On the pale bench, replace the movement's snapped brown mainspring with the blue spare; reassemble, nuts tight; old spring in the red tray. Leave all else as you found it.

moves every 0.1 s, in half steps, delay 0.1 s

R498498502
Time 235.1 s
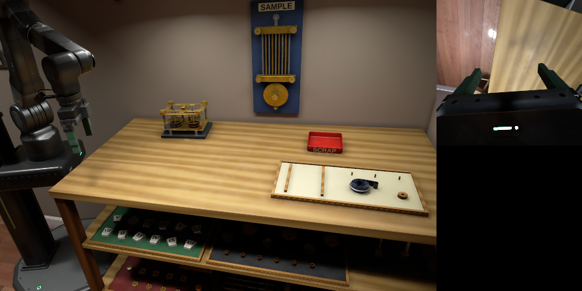C528 R385612468500600500495500600110e329510528

E490505
E469515
E447526
E440529
E454522
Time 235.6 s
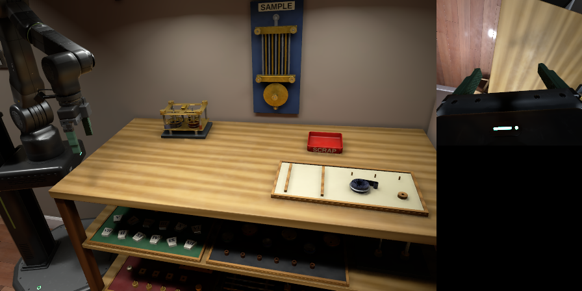C528 R385612469500600500495500600110e329510528

hold
hold
hold
hold
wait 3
R501492502e500494500
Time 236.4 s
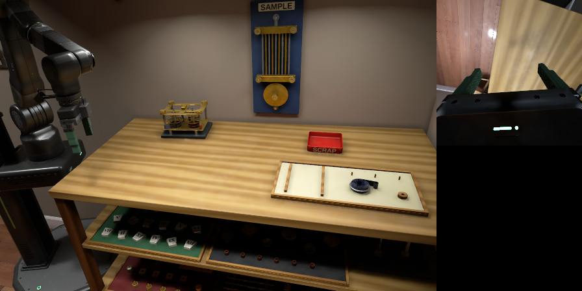C528 R385612469500600500495500600110e329510528

R501480502e500480500
R498464501e500466500
R498452501e496458502
R498448501e496456502
R499452503e498456501
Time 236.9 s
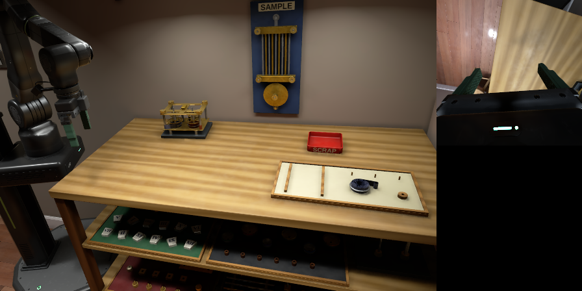C528 R385604468500600500495500600110e329501528

R499454503e498456501
R499458503e500458500
R499460503e500458500
R498458501e500458500
R498458501e500458500
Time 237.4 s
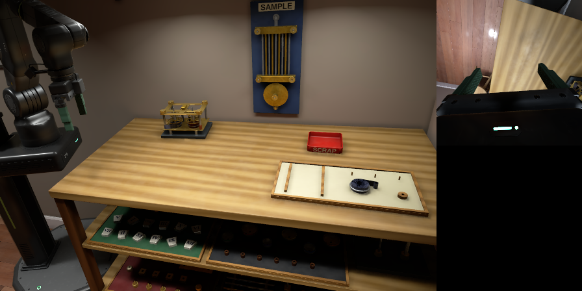C528 R385592469500600500495500600110e328490528

R499462503e502458499
R499472503e505460497
R499486503e504476498
hold
hold
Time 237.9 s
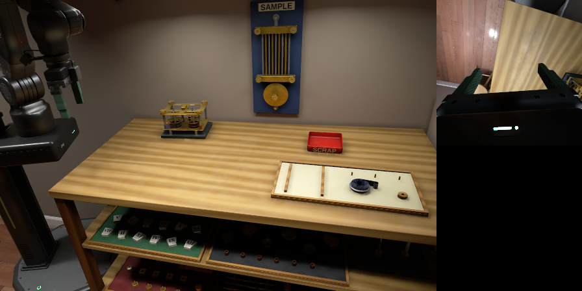C528 R385585469500600500495500600110e329482528

hold
R498496501
hold
B498498504
B493492512
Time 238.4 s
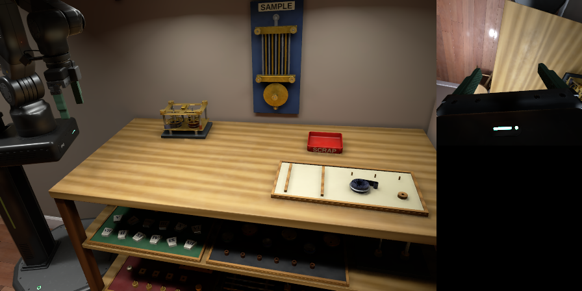C528 R385585468500600500495500600110e329482528

B487485522
B481479531
B475473540
B470467549
B467461557
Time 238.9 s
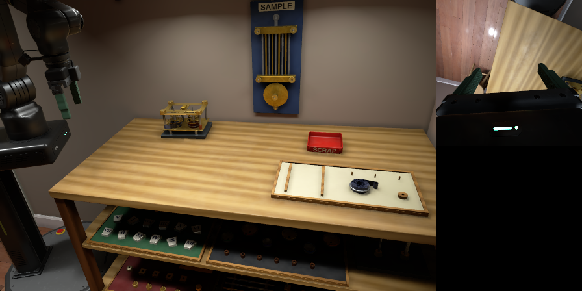C528 R384585469500600500484500599110e321482520

B464457563
B461453569
B458450574
B456447577
B455446579
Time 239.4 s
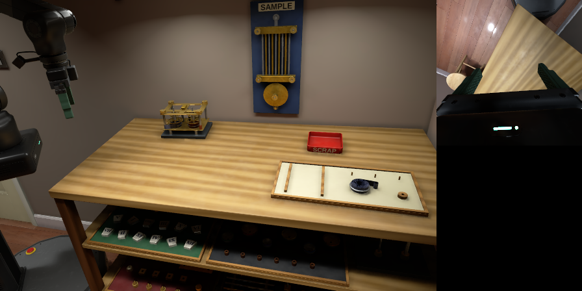C528 R383585468500600500460500591110e308482501

B455445579
B455446579
B456447577
B458449575
B460452570
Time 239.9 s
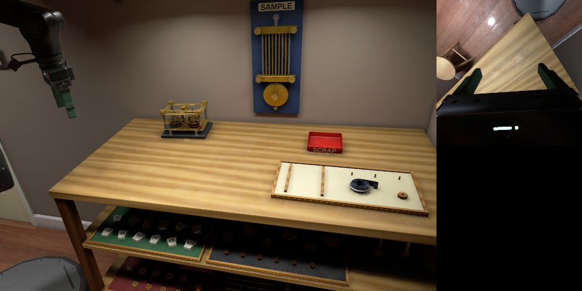C528 R381585467500600500435500576110e300482477

B463456565
B466461558
B471466551
B475472542
B480478533
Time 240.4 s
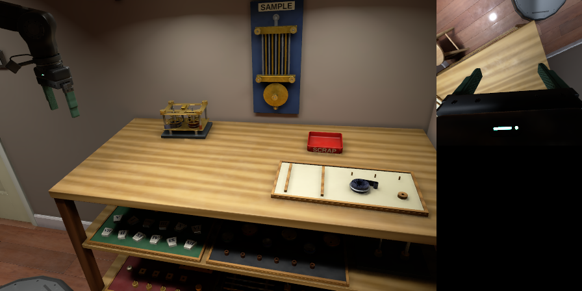C528 R380585465500600500420500559110e298482459

B485484524
B491490515
B496495506
B497491504
B493479507
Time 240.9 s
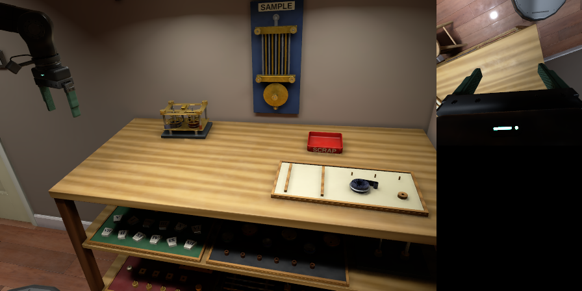C528 R380585465500600500416500554110e299482454

B487464513
B483452517
B481445520
B481443521
B481445521
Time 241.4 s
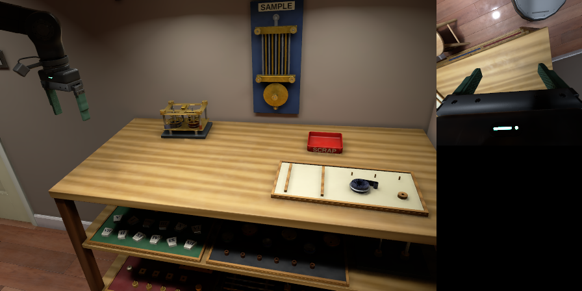C528 R393585453500600500413500549110e315482436

B483451519
B486460515
R495498504 B490471510
B494485505
B498493503
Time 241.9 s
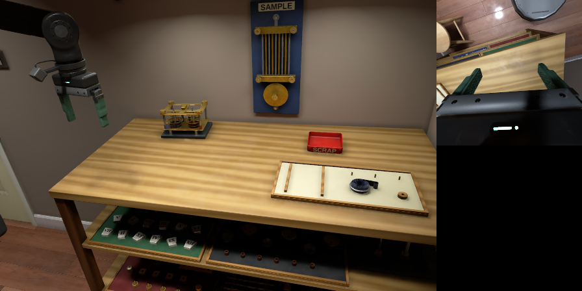C528 R406585442500600500410500544110e327482422

B500488505
B500474509
B499460514
B499450518
B499443520
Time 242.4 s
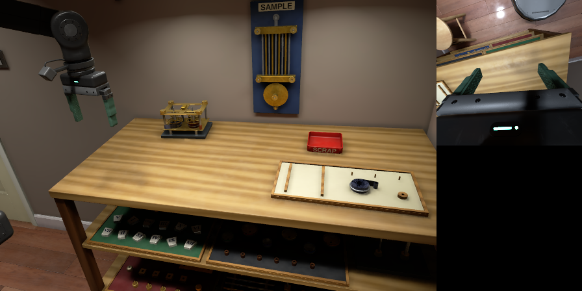C528 R416585440500600500409500541110e340482417

B499438522
B499437522
B499438522
B500443520
B500450518
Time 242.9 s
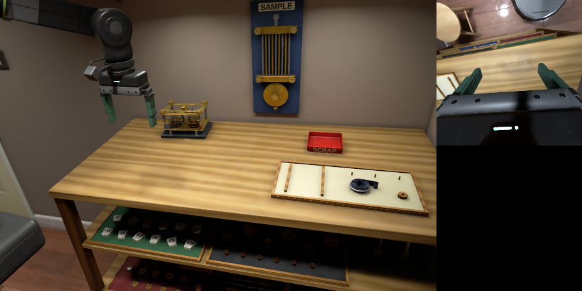C528 R442585435500600500406500534110e368482406

B499460514
B499472511
B500485506
hold
hold
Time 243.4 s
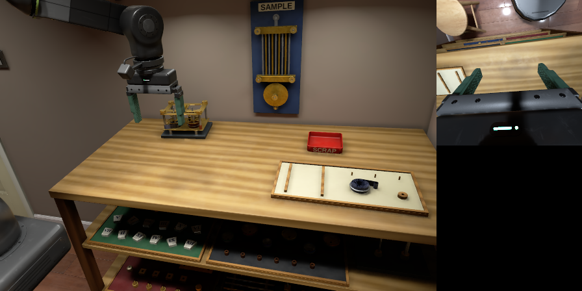C528 R454585434500600500405500530110e379482402

hold
hold
hold
hold
hold
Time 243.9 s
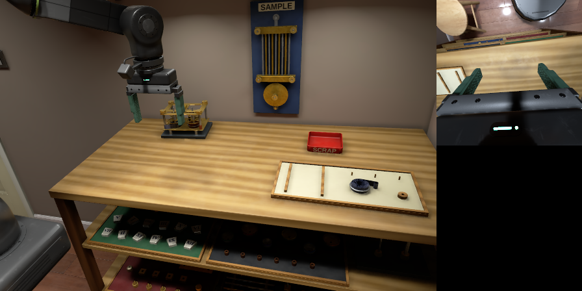C528 R454585435500600500405500530110e379482403

hold
B502494500
B506482501
B510469502
B513458503
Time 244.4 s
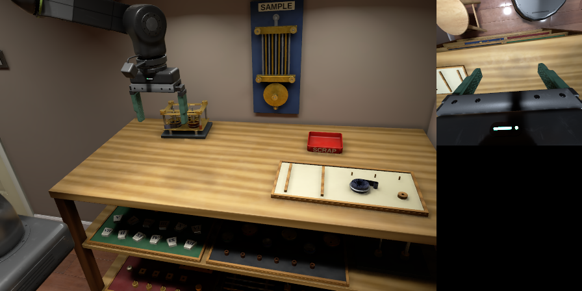C528 R460584435500600500405500530110e386482403

B516449503
B518443503
B519440503
B519441504
B518444504
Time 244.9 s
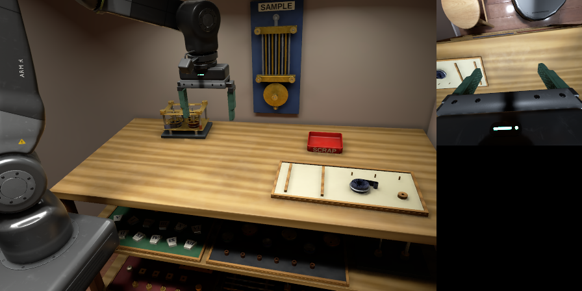C528 R492585436500600500404500528110e417482404

B516449503
B514457502
B510468502
B506481501
B502493501
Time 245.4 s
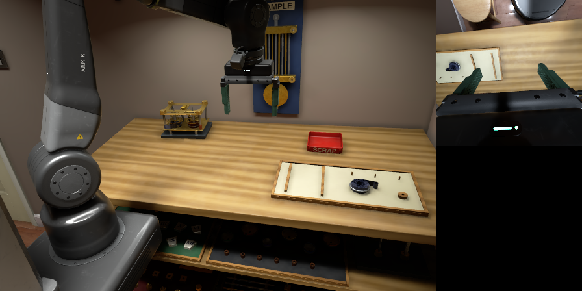C528 R513585438500600500404500528110e438482404

hold
hold
hold
hold
hold
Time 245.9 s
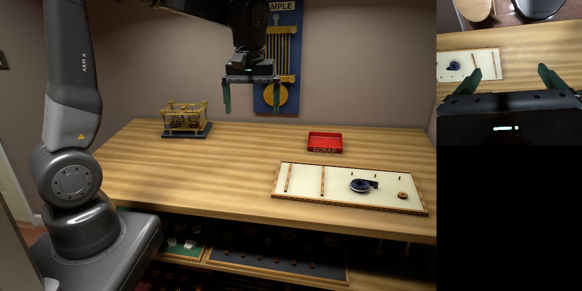C528 R513585438500600500404500528110e438482404

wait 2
R496500501
R494500506
R489500517
R483502531500502500500
R471506551500504500500
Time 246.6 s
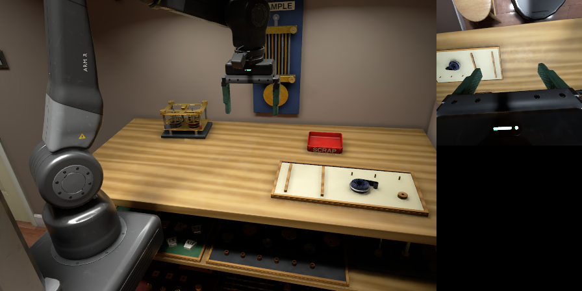C528 R512585440500600500404500528110e438483405

R461508569501508499500
R451510587501518499500
R446510602500528500500
R441512609500536500500
R439514611501544501500
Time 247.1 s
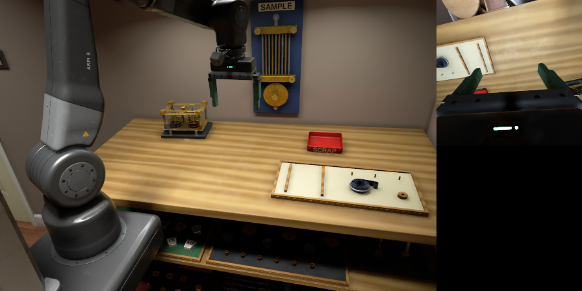C528 R500588463500600500410501543110e436484414

R437514613501550501500
R440512613501552501500
R440512613500554500500
R440512613501554499500
R440514613503552500500
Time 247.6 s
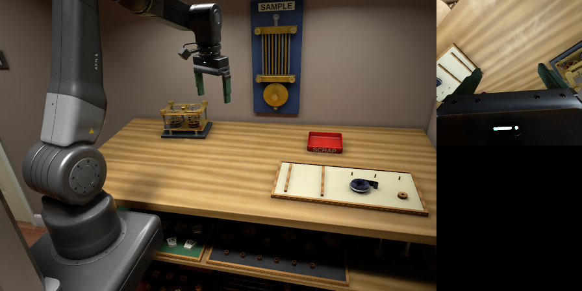C528 R484591493500600499439501580110e434490431

R440512610501552501500
R440512610501554501500
R440512613503554500500
R440514613503552500500
R441514611500550500500
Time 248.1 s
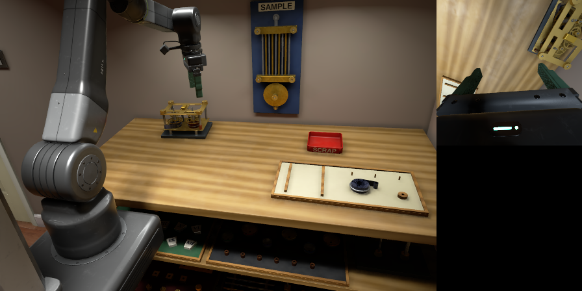C528 R468595524500600500484500599110e430500450

R443512610500544500500
R444512606503536500500
R449510596503526500500
R456508583501516501500
R466506562501508501500
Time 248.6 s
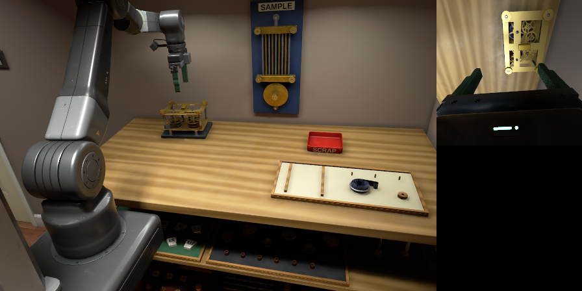C528 R453599552500600499518501598110e424518469

R476506544503504500500
R484502527
R493500516
R497500506500500500500
R499498501
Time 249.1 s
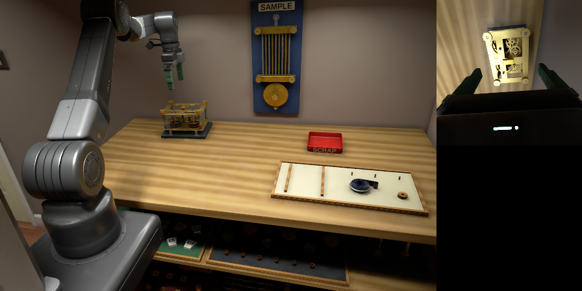C528 R448600562500600500521500598110e423524474

hold
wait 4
R501498496
R500498494
hold
hold
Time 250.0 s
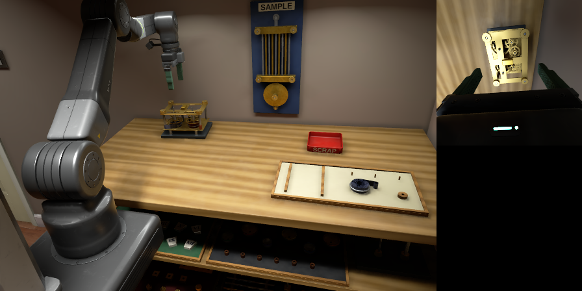C528 R448600562500600500521500598110e423524474

hold
R509498492500502500460
R518500482500510500460
R533504470500536500460
R544510459500562500500
R550516456500584500460
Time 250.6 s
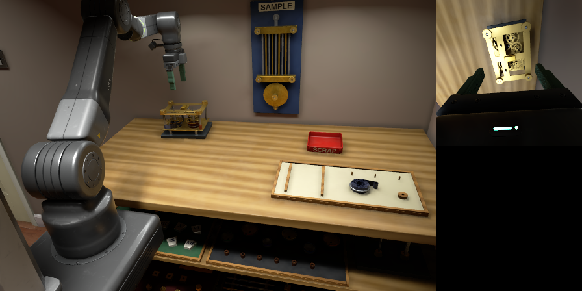C528 R453601558500600500538500592078e426520471

R550518456500598500464
R546526458500604500500
R543534461500604500500
R538544465500592500500
R533550470501574499500
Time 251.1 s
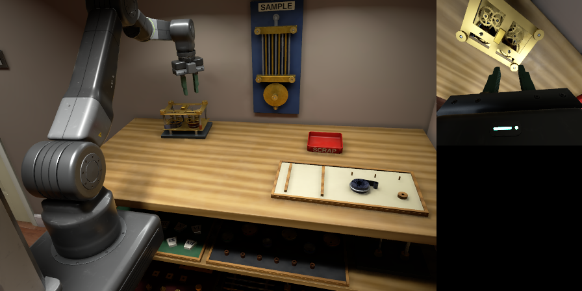C528 R466608547500600500596500527034e432517467

R518546482501544499500
R507534490500518500500
R501520496
R500510497
hold
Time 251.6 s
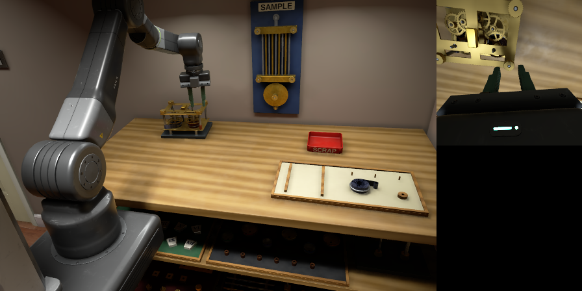C528 R469618544500600500600500499034e434519468

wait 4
R499498499
hold
hold
R499508499
R499518499
R499524499
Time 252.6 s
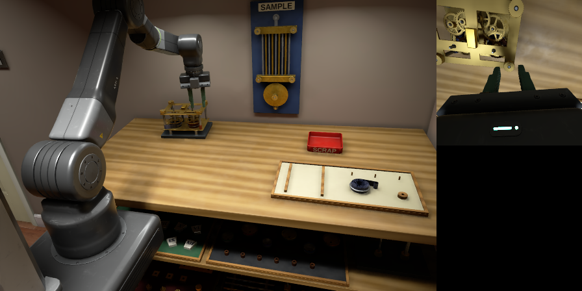C528 R469620544500600500600500499034e434520469

R499522499
R499516499
R499508499
hold
hold
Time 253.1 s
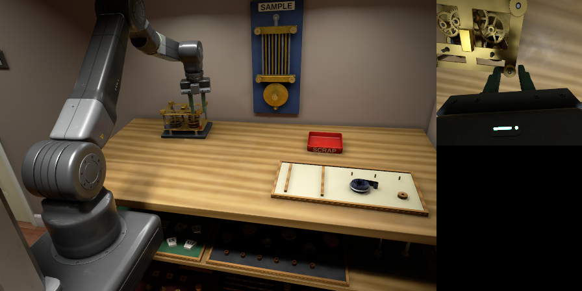C528 R469624544500600500600500499034e434521470

R500498497
hold
R500498497500500500466
hold
hold
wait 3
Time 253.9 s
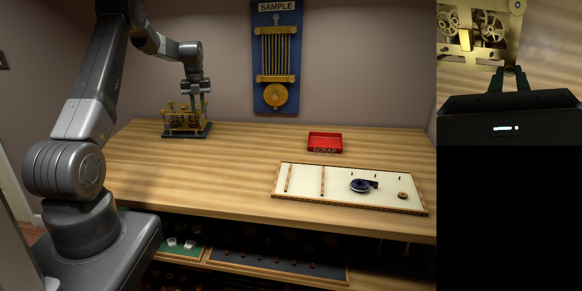C528 R469624544500600500600500499022e434521470

R499498499500492500500
R499498499500450500500
R499498499500406500500
R499498499500384500500
R499498499500380500500
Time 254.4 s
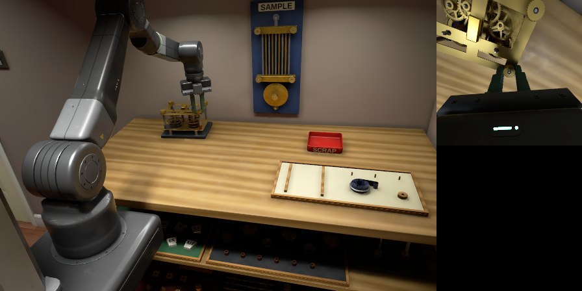C528 R469624544500600500590500544022e434521470

R499498499500380500500
R499498499501380501500
R499498499501380501500
R499498499500380500500
R499498499500380500500
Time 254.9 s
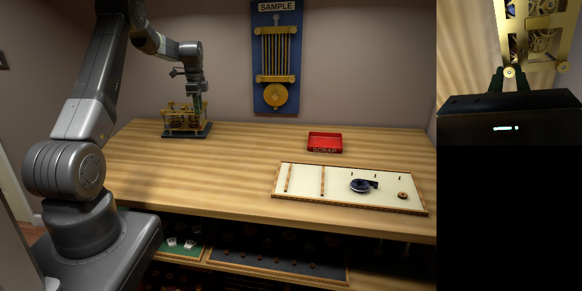C528 R469624544500600500500500600022e434521470

R499498499500380500500
R499498499500380500500
R499498499500378500500
R499498499500378500500
R499498499500380500500
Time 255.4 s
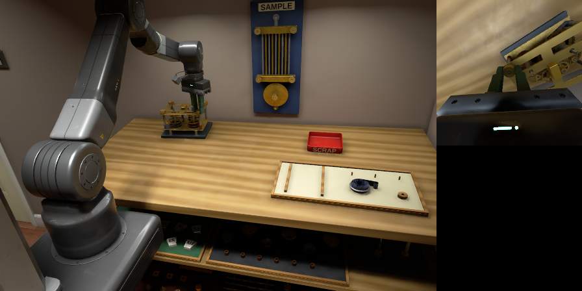C528 R469624544500600500410500543022e434521470

R499498499500380500500
R499498499500380500500
R499498499500380500500
R499498499500380500500
R499498499500380500500
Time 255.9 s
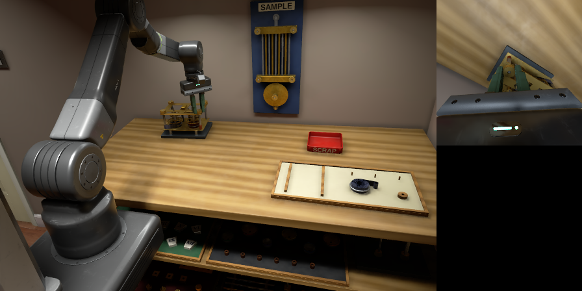C528 R469624544500600500421500438022e434521470

R499498499500380500500
R499498499500380500500
R499498499500380500500
R499498499500378500500
R499498499500378500500
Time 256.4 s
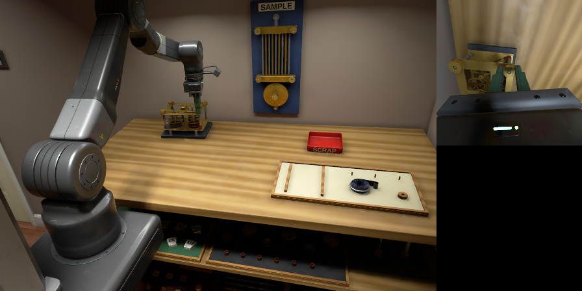C528 R469624544500600500521500402022e434521470

R499498499500380500500
R499498499500388500500
R499498499500430500500
R499498499500474500500
hold
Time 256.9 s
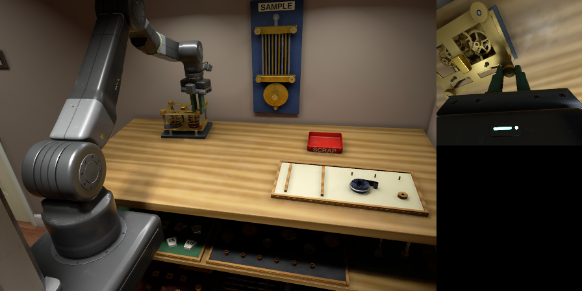C528 R469624544500600500588500453022e434521470

hold
R499498499500500500510
R499498499500500500508
hold
hold
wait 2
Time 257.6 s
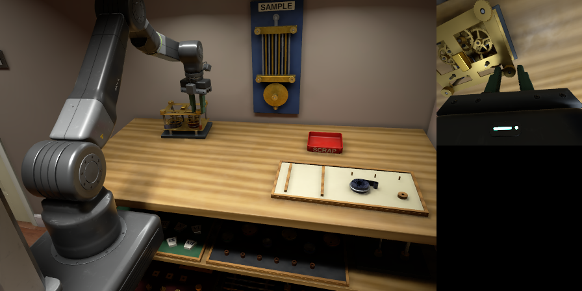C528 R469624544500600500589500454030e434521470

R500498497500508500500
R500498497500550500500
R499498499500594500500
R499500499500616500500
R499500499500620500500
